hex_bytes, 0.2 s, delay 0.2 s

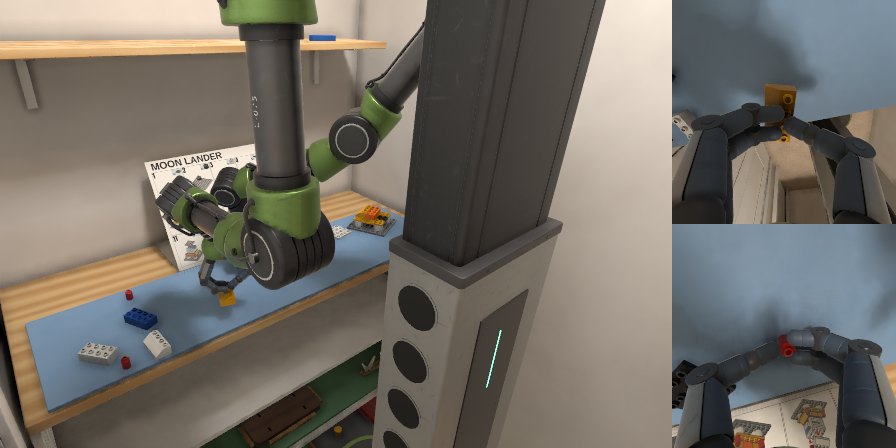R -223 609 975, -15 98 -10, -81 -18 -56, 6, tips 0 -12 129, 12 11 130, -12 11 130. L -225 554 788, 0 100 0, 93 0 36, 0, tips 0 8 130, 12 -8 131, -12 -8 131. Base. Camera 626, 1 44 90, 100 -3 0

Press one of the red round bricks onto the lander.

800800800800800800FFF8008008008008008008007EE7FE800800800800800800FFF800800800800800800800800800800800800
